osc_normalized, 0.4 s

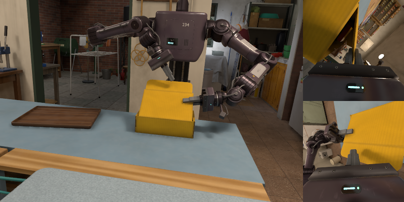R 432 10 1023, 6 58 -81, 5 -81 -58, 0. L 486 85 933, 12 -98 -17, 58 -7 81, 8. Base. Camera 1494 119 1200, -95 -18 -26, -20 98 6

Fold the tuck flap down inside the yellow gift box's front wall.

[-0.024, 0.082, -0.015, -0.037, -0.028, 0.021, 1.00, 0.000, 0.002, 0.000, -0.002, -0.010, -0.003, 1.00, 0.000, 0.000, 0.000]
